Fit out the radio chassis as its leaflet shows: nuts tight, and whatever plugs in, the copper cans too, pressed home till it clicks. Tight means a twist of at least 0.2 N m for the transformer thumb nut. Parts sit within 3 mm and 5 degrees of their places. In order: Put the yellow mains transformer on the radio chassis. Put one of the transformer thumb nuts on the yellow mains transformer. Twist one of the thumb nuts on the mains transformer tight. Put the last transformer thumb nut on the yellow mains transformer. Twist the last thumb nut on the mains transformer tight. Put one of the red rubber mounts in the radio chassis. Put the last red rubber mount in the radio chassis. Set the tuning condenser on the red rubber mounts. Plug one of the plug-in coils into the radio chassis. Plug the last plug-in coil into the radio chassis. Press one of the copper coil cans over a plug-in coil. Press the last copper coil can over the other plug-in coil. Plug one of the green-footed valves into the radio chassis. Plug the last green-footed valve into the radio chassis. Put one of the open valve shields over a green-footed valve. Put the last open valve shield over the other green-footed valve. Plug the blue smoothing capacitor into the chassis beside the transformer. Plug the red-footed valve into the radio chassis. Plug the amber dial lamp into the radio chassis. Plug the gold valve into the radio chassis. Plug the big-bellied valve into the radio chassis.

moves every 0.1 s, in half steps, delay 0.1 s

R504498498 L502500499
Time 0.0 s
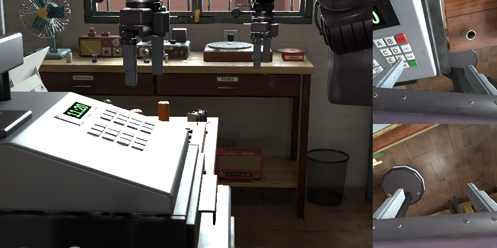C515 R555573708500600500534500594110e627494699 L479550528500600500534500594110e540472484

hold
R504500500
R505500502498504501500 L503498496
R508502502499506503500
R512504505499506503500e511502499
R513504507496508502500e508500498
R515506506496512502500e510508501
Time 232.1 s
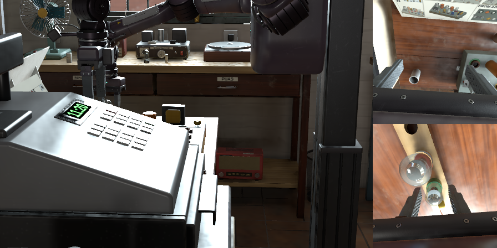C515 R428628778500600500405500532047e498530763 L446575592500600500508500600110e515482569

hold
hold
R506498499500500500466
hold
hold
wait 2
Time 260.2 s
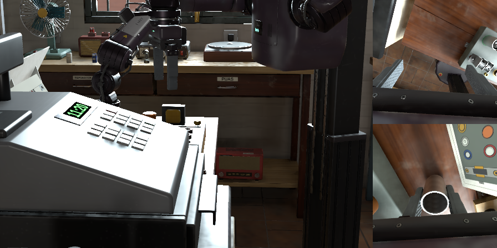C515 R443630658500600500405500532039e481525714 L486562580500600500472500596110e562476578

R502494504
R502480504
R502462504498498501500
R505440504500494500500
R507424505500492500500
R514412504500490500500
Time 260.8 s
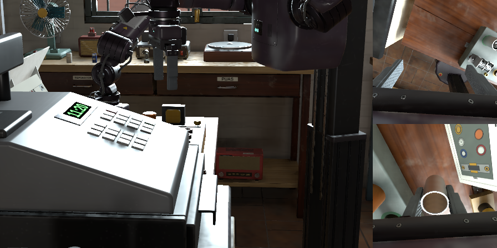C515 R444622658500600500405500530039e480519716 L486562580500600500472500596110e562476578

R522404506499486498500
R533404510499484498500
R544408514502486499500
R558420518502486499500
R571432521499486498500e509454538
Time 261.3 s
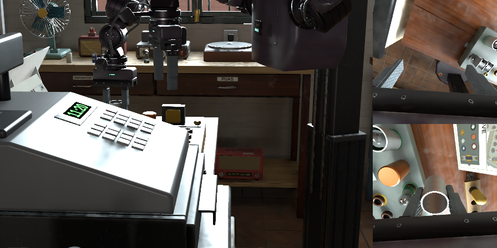C515 R450596660499600500402499518039e481504725 L486562580500600500472500596110e562476578

R575452520499486498500e509464534
R570470519502488499500e511468524
R548498513502492499500e508478507
R525520509e502496499
R512518505
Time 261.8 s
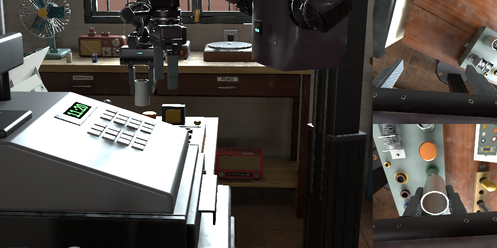C515 R468586664499600500400499506039e483493734 L487562581500600500472500596110e561476578

hold
hold
hold
hold
hold
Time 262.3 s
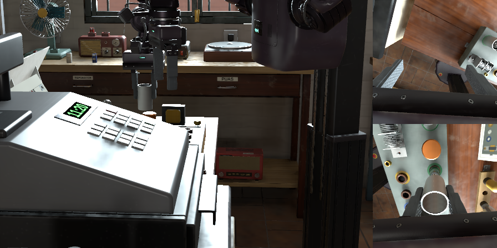C515 R469588665500600500400500506039e483494734 L486562580500600500472500596110e561476578

R501512502
R501526502
R502536504
R501540506498500501500
R501546506
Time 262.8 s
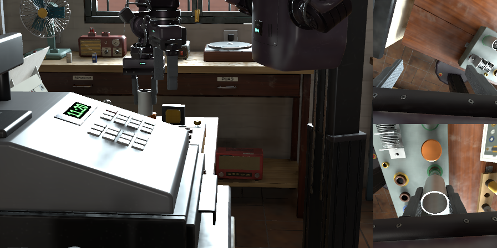C515 R469593664500600501400500506039e482496733 L486562580500600500472500596110e561476578

R502548504
R503548501
R503542501e494524485
R502534504e497516486
R502526504
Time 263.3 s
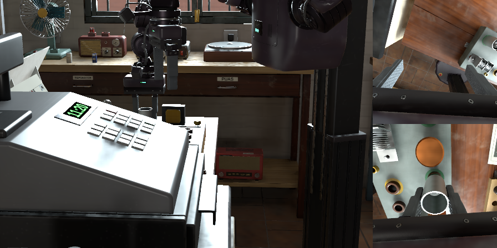C515 R469606665500600500400500506039e480504731 L486562580500600500472500596110e561476578

R502514504
hold
hold
hold
R501500502
R501504502
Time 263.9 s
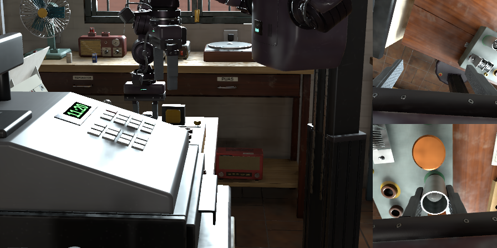C515 R469610665500600500400500506039e479505730 L486562580500600500472500596110e561476578

R502510504
R502510504
R502510504
R501510502
R499512503
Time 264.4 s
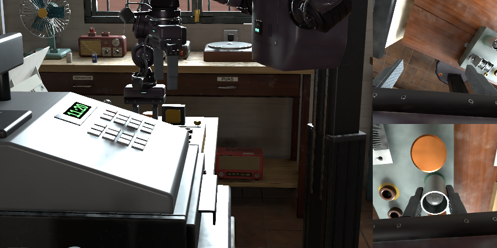C515 R469613665500600500400500506039e479507730 L487562580500600500472500596110e561476578

R500510504
R500506504
hold
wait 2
R499498503500500500515
R499498503500500500513
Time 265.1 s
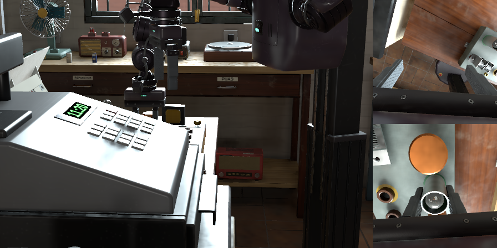C515 R469615665500600500400500506039e479508729 L487562580500600500472500596110e561476578

hold
hold
hold
R502498504
R504496503
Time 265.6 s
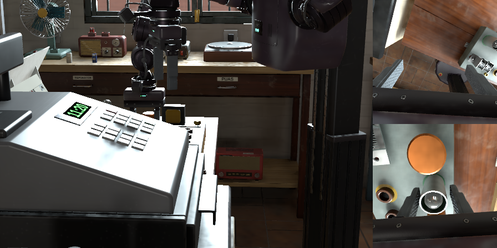C515 R469615665500600500400500506052e479508729 L486562580500600500472500596110e561476578

R504478503
R501456502
R501438502
R500426509e511458512
R487428530e512456530
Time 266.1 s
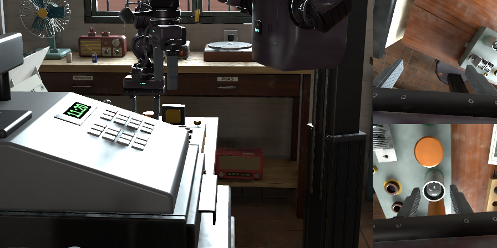C515 R469604665500600500400500506052e480504732 L486562580500600500472500596110e561476578

R471440555e511466549
R459466575e508482560
R453490585e505496559
R450506589e505504554
R451516586e505508550
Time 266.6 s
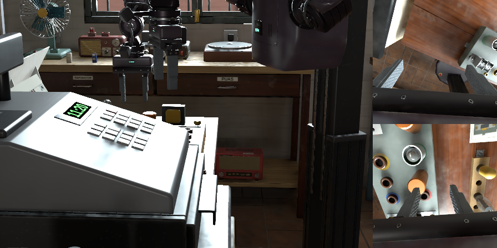C515 R458594682500600500400500506052e482496746 L486562581500600500472500596110e561476578

R453518585e505512547
R453518585e503528551
R453518585
R454520587e504530541
R451520586e504532537
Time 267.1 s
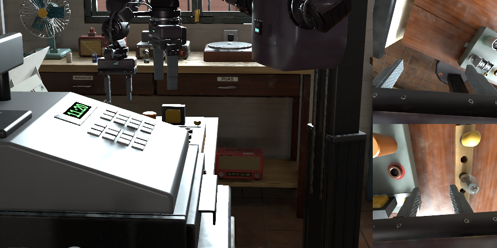C515 R444599706500600500400500506052e484501761 L486562581500600500472500596110e561476578

R453520585
R453520585
R455520584e502528520
R460520577
R464522568
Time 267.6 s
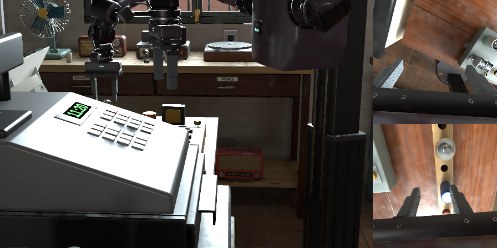C515 R431605729501600500400501506052e486508771 L486562581500600500472500596110e561476578

R473524547
R488524527e494528497
R497514511e495526498
Re495512496
hold
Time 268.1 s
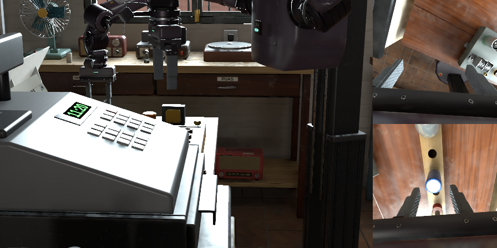C515 R425611738501600500400501506052e486514773 L486562581500600500472500596110e561476578

hold
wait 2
R502498499
R503498496
hold
hold
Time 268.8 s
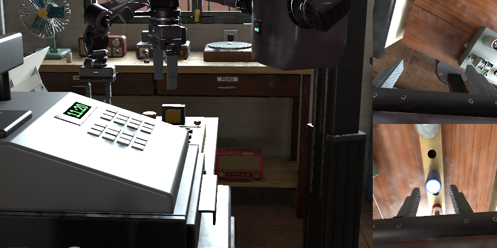C515 R425611738500600500400500506052e486514773 L486562581500600500472500596110e561476578

hold
R506518499
R506538499
R504548500
R503548501
